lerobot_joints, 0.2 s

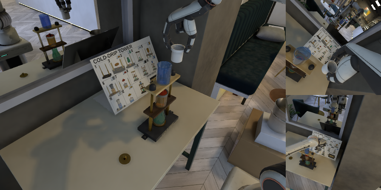R joints 34 0 92 3 64 -64, 571 -260 361, 1 -13 -99, 100 5 0, 54, tips 22 29 177, 34 104 178, 9 104 178, -14 60 80, -31 60 72. Torso joints 396. Base. Camera 221 393 689, 49 -60 -64, -76 -65 2
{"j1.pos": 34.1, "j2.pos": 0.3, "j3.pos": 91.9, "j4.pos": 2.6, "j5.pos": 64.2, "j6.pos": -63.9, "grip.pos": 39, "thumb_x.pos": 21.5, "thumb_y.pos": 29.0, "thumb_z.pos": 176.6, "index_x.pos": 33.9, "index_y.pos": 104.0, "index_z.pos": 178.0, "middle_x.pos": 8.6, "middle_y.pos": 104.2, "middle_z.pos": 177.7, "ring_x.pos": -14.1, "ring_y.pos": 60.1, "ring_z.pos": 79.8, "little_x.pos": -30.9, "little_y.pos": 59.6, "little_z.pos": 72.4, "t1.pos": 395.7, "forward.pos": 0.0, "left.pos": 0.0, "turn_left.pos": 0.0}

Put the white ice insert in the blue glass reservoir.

{"j1.pos": 30.8, "j2.pos": -3.0, "j3.pos": 90.3, "j4.pos": -1.8, "j5.pos": 69.4, "j6.pos": -60.4, "grip.pos": 29, "thumb_x.pos": 21.7, "thumb_y.pos": 38.4, "thumb_z.pos": 175.4, "index_x.pos": 32.7, "index_y.pos": 99.5, "index_z.pos": 177.7, "middle_x.pos": 8.6, "middle_y.pos": 100.2, "middle_z.pos": 176.4, "ring_x.pos": -14.3, "ring_y.pos": 60.4, "ring_z.pos": 79.5, "little_x.pos": -30.3, "little_y.pos": 59.5, "little_z.pos": 72.4, "t1.pos": 395.7, "forward.pos": -0.1, "left.pos": 0.0, "turn_left.pos": 0.0}
